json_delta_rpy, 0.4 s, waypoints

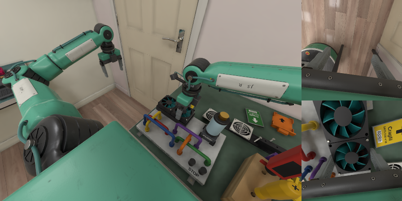R 454 167 71, 0 0 -100, 100 1 0, 79. L 404 632 112, 0 0 -100, 100 -2 0, 96. Base. Camera 113 58 474, 51 47 -72, 68 -73 0

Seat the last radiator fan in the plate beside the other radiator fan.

{"right": {"position": {"x": -0.7, "y": -0.5, "z": 0.0}, "grip": 0.86}, "left": {"position": {"x": -0.2, "y": -0.1, "z": 0.3}}, "base": {"forward": 0.0, "left": -0.1, "turn_left": 0.0}}
